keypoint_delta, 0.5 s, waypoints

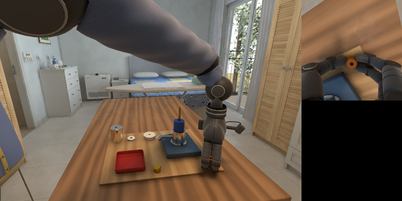R 204 366 465, 0 100 0, -39 0 -92, 24, tips 0 -26 158, 15 20 160, -15 20 160. Base. Camera 1197, 0 28 96, 100 1 0

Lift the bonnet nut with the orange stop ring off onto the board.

R500484500512499531488499470t500483503i500516500m500516500 B500500500
